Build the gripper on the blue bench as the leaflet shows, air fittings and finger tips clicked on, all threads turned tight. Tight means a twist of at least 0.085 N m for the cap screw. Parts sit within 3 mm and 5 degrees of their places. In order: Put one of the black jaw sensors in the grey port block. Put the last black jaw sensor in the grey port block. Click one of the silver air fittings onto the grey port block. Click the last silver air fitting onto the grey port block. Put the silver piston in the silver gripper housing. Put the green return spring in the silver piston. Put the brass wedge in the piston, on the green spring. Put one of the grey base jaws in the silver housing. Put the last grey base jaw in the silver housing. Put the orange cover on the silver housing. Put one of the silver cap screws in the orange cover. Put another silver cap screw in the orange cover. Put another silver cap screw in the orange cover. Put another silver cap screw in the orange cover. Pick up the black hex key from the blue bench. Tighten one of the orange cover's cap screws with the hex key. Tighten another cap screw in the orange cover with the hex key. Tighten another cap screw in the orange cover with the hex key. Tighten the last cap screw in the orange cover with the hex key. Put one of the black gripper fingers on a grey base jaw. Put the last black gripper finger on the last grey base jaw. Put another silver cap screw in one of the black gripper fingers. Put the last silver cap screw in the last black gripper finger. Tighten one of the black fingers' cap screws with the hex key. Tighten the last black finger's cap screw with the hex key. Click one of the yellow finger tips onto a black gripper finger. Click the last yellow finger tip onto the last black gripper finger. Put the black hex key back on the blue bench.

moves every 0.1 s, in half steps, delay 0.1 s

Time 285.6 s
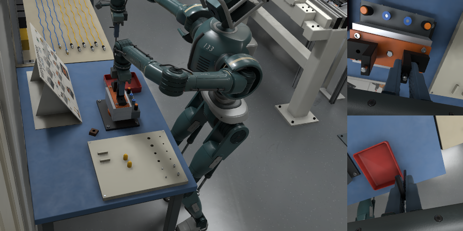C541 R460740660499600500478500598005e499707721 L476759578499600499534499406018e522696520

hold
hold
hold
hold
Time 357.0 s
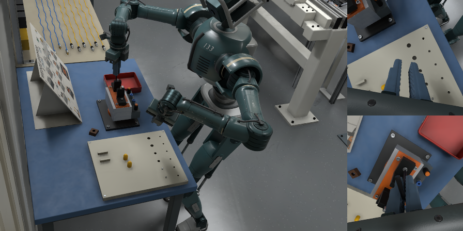C541 R467749596499600500534500594005e473708671 L513754532484588545591531473014e592709478

R500500500500384500500
R500500500500386500500
R500500500500386500500
R500500500500394500500
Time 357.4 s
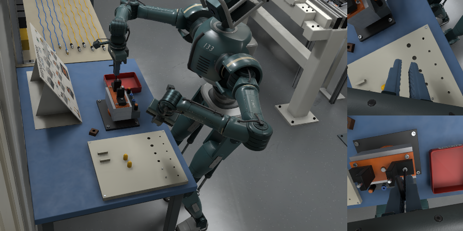C541 R467750597499600500450500586005e473709671 L514754532484588545591531473014e592709478

R500500500500434500500
hold
R500500500500496500500
hold
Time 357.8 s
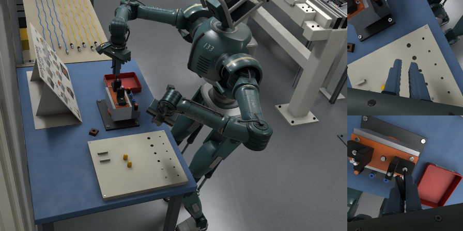C541 R467750597499600500420500560005e473709670 L514754532484588545591531473014e592709478

hold
R499504498
R499510498
R500514500
R500512500498508501500
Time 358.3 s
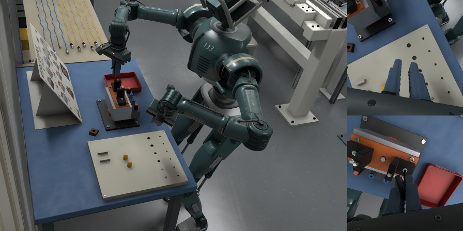C541 R467751596499600500420500559005e473710670 L514754532484588545591531473014e592709478

R500508500500546500500
R500508500500588500500
R500504500500606500500e501494502 Le498500501
R500504500500608500500
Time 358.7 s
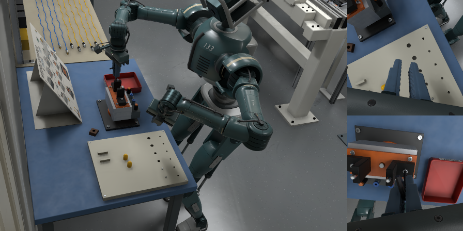C541 R467752596499600500444500583005e473710671 L514754532484588545591531473014e592709478

R500504500499610498500
R500504500499610498500
R500504500500610500500
R500504500500608500500
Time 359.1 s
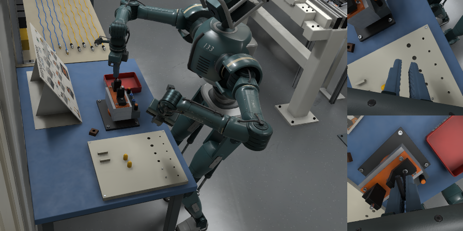C541 R467752597499600500524501597005e473710671 L514754532484588545591531473014e592709478

R500504500500608500500
R502504499500610500500
R502504499500610500500
R502504499499610498500
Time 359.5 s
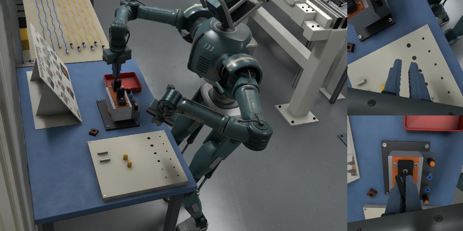C541 R467752597499600500587501549005e473709671 L514754532484588545591531473014e592709478

R499504498499608498500
R499504498499610498500
R501504497500610500500
R501504497500610500500
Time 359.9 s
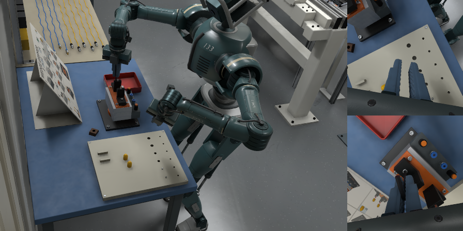C541 R467752597500600500595500468005e473709670 L514754532484588545591531473014e592709478

R499504498500610500500
R499504498498608501500e501492506
R499504498498610501500
R499504498500610500500
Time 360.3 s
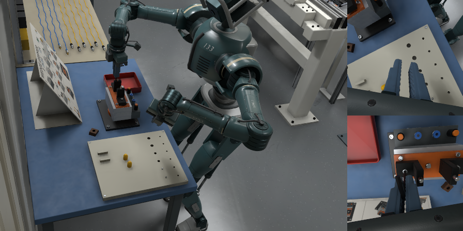C541 R467752596499600500540500409005e473709671 L514754532484588545591531473014e592709478

R499504498500610500500
R499504498500610500500
R497504499500610500500
R497504499500610500500
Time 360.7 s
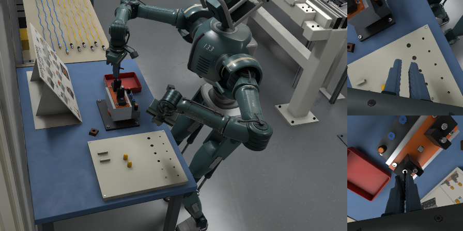C541 R467752596499600500460500408005e473708671 L514754532484588545591531473014e592709478

R497504499498610501500
R498504501498604501500
R498504501500564500500
R499504498500522500500
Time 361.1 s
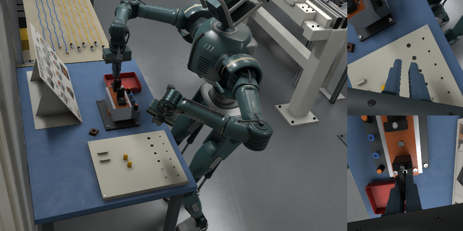C541 R467752596499600499406499466005e473708671 L514754532484588545591531473014e592709478

hold
hold
R500492500500482500500
R500484500500458500500
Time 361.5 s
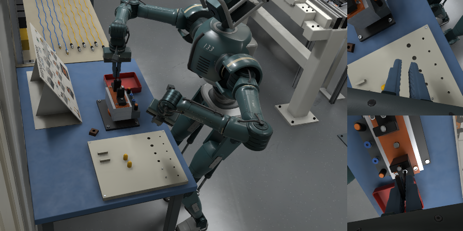C541 R467752596499600500403499475005e473708671 L514754532484588545591531473014e592709478

R500486500500426500500
R500494500500400500500
R499500498500388500500
R499500498498388501500
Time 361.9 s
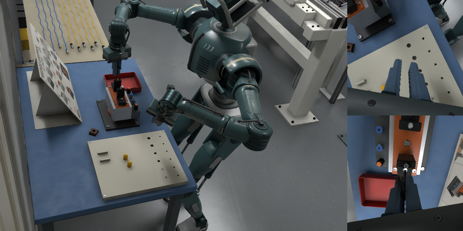C541 R467750596500600500429500430005e473707671 L514754532484588545591531473014e592709478

R500500500498386501500
R501500502500386500500
R500500500500386500500
R500500500500386500500
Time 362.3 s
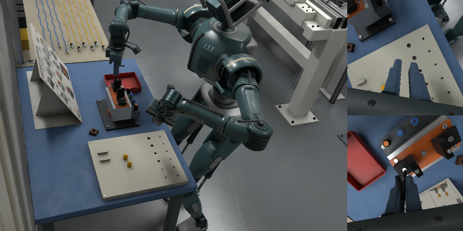C541 R467750596500600500508500400005e473708670 L514754532484588545591531473014e592709478

R500500500500386500500e500498500
R500500500500386500500
R500500500498386501500
R500500500498386501500
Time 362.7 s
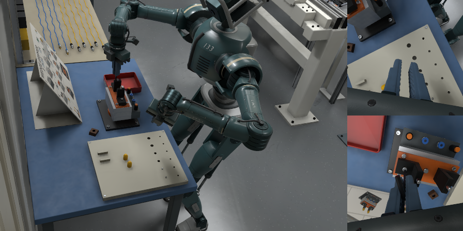C541 R467750596500600500581500441005e473708670 L514754532484588545591531473014e592708478

R501500502500386500500
R501500502500384500500
R500500500500384500500
R500500500500386500500
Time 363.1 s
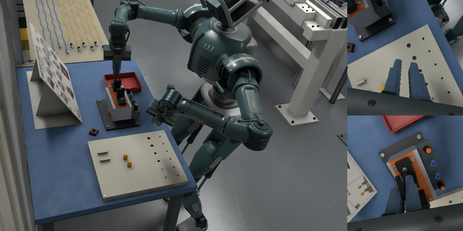C541 R467750596499600500597501525005e473709670 L514754532484588545591531473014e592708478

R500500500500386500500
R500500500500386500500
R500500500500384500500e500498500
R500500500500386500500
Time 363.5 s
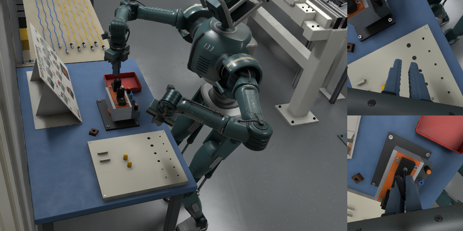C541 R467750596499600500543500590005e473710670 L514754532484588545591531473014e592708478

R500500500500386500500
R500500500500386500500
R500500500500386500500
R500500500500394500500
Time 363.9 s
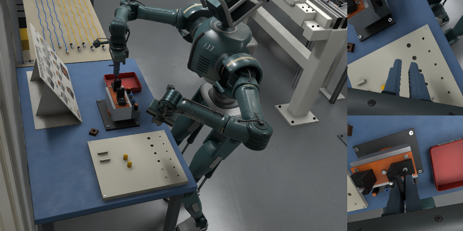C541 R467750596499600500459500591005e473710670 L514754532484588545591531473014e592708478

R500500500500434500500
hold
R500500500500496500500
hold
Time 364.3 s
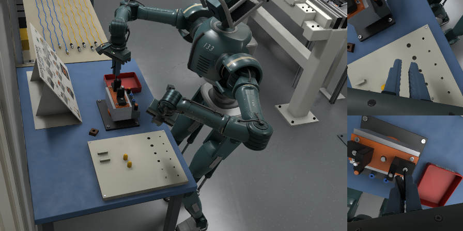C541 R467750596499600500420500560005e473710670 L514754532484588545591531473014e592708478

hold
R500504500
R500508500
R500512500
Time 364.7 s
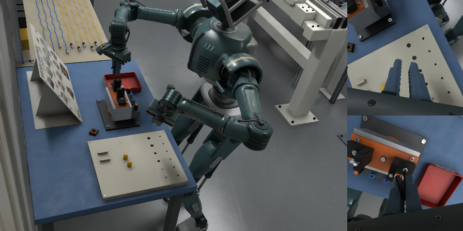C541 R467750596499600500420500559005e473710670 L514754532484588545591531473014e592708478

R500514500500508500500
R500510500500546500500
R500508500500588500500
R500504500500606500500
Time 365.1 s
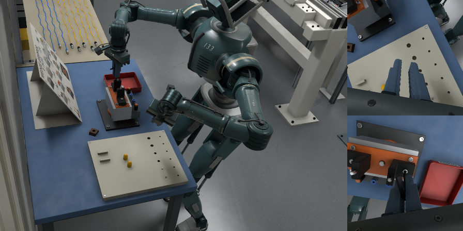C541 R467752596499600500436499577005e473711670 L514754532484588545591531473014e592708478

R500504500500610500500e499496503
R500504500500610500500
R500504500499612498500
R500504500499610498500
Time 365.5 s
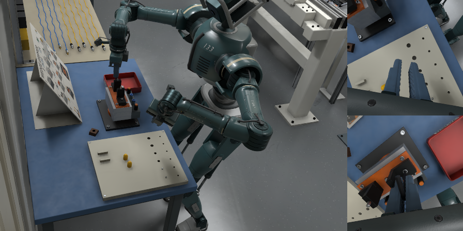C541 R467752596499600500514500599005e473711670 L514754532484588545591531473014e592709478

R502504499500610500500
R502504499500610500500
R502504499500610500500
R502504499499612498500
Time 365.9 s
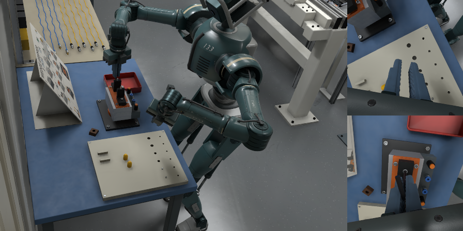C541 R467752597499600500582501557005e473711670 L514754532484588545591531473014e592709478

R501504497499612498500
R501504497499610498500
R501504497500610500500
R501504497500610500500
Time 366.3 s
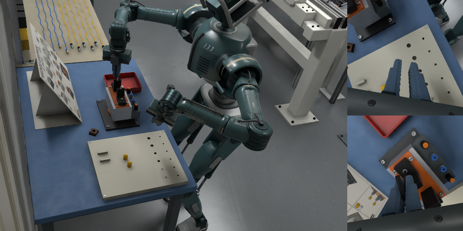C541 R467752597499600500597501476005e473711670 L514754532484588545591531473014e592709478

R499504498500612500500
R499504498497610499500
R499504498498610501500
R499504498500612500500
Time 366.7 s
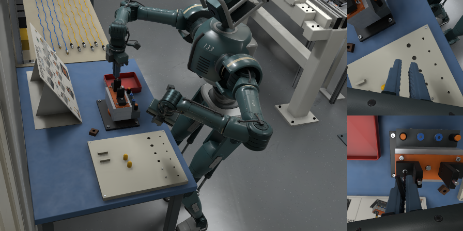C541 R467752597500600500548500412005e473711670 L514754532484588545591531473014e592709478

R499504498500612500500
R499504498500610500500
R499504498500610500500e499496503
R499504498500612500500
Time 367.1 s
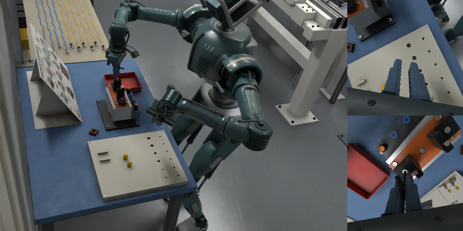C541 R467752596500600500467500406005e473711670 L514754532484588545591531473014e592709478

R497504499500604500500
R497504499500566500500
hold
R497504499500506500500
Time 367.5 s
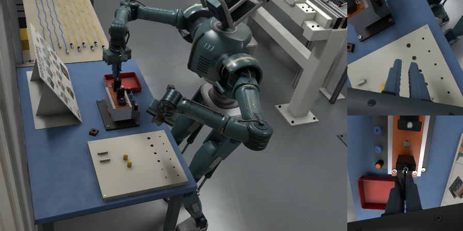C541 R467752596500600500420499440005e473710671 L514754532484588545591531473014e592708478

hold
R497504499500500500500 L499498498
R500500500500488500500 L497492490498494496500
R500494500500478500500 L490490480497484490515
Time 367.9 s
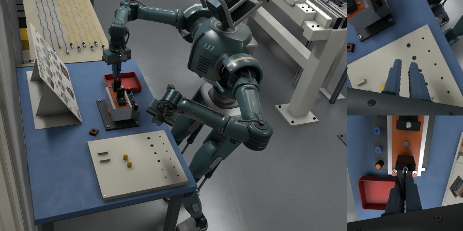C541 R467752596500600500421500439005e473710671 L514754532484588545591530473014e592708478

R498478501500484500500 L475508473493460477500
R497458504498488501500 L458530467488434463500
R498452519498462501500e505454518 L447548467484418461500
R497454538500428500500e508456532 L441558465481410463500
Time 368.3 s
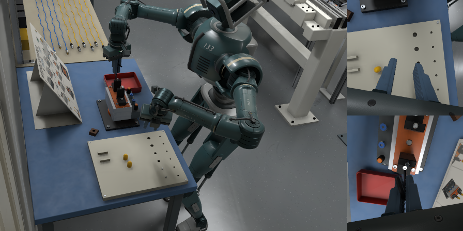C541 R467746597500600499431499428005e473708671 L507757525488593533599510508029e585707478

R495462552500404500500e511466548 L440562466478404466500e414492517
R494476557500392500500e514478553 L440562466476406472500e414492522
R493484560501388502500e514492553 L443564468476410479500
R493488560501386502500e514502549 L451564471477420485500
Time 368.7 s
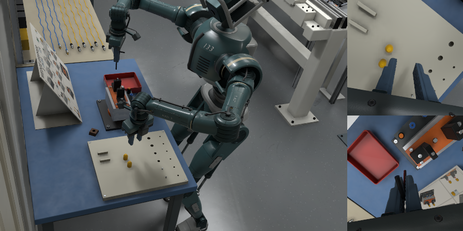C541 R466739609499600499498499400005e476700680 L494771518496599511570495571029e567706481

R494488559502386499500e519490553 L468554482482448491500
R494490559502388499500e521492554 L485542492492476497500
R494490559500388500500e521502550 L496522497498492501500
R494490559500386500500e521512550
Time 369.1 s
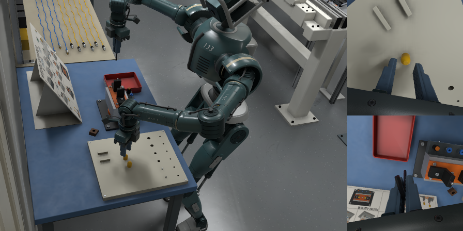C541 R464737622499600500574500433005e480699692 L488782514500600501543499590029e555708486

R492492558500386500500e522512547
R492494558502388499500e522512543
R494494557503388501500e523512540
R494494559501386502500e526512543
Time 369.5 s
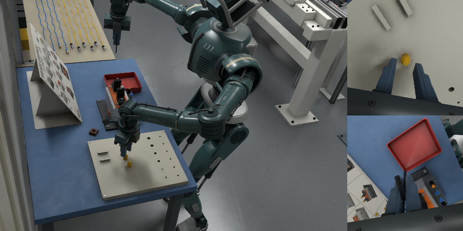C541 R463735635499600500599501513005e485702703 L488782514500600501543499590029e555709486

R494496559500386500500e528512542
R494496559502388499500e529508539
R492498558502386499500e531506538
R493502556500388500500
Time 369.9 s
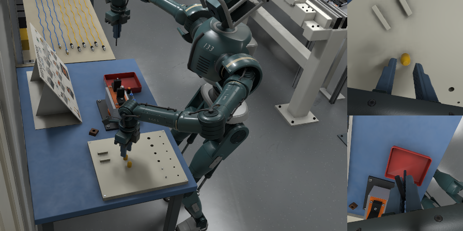C541 R461734648499600500554501584005e491704712 L488782514500600501543499590029e555709486

R493510553500396500500
R495518547502410499500
R497526529502442499500
R497530513501472502500
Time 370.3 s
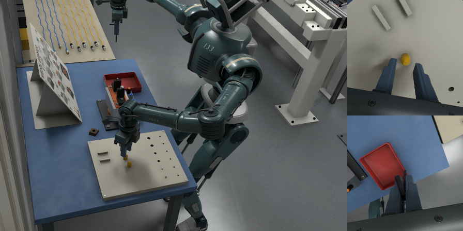C541 R460737659500600500486500599005e497707719 L488782514500600501543499590029e555709486

R500522504
hold
hold
hold
L500508500
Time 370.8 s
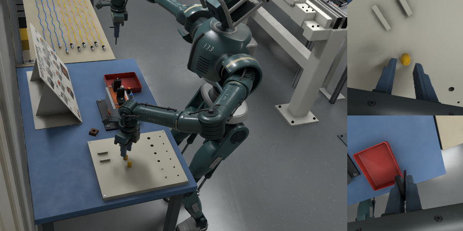C541 R460740660499600500478500598005e499708721 L488782514500600501543499590029e555709486

L500516500497500499500
L500526500
L498530501500500500500
L500524500
